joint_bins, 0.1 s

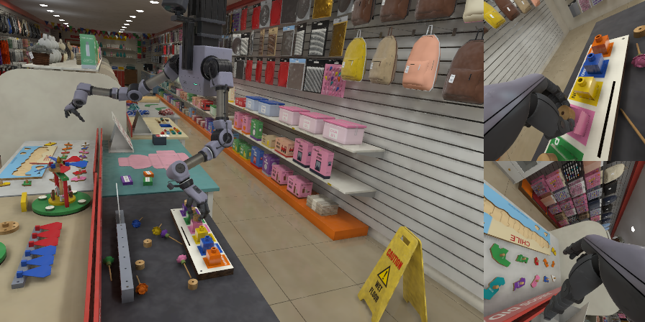R joints 40 38 49 158 69 -154, 542 -698 329, -35 -46 -82, 62 -77 16, 96, tips 15 -12 123, 26 105 124, 5 106 125, -16 106 122, -40 102 103. L joints -1 16 71 -15 -91 124, 303 501 93, 0 0 -100, 57 -82 0, 24, tips 16 -28 124, 22 -66 125, 5 -68 125, -11 -40 63, -27 -38 56. Torso joints 696. Base. Camera 960 1614 745, -60 -75 -28, -79 60 8

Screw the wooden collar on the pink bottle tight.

128 128 128 128 128 128 255 128 128 128 128 128 128 128 128 128 128 128 128 128 128 128 113 130 140 122 154 98 24 128 128 128 128 128 128 128 129 128 128 128 128 128 128 127 128 128 128 128
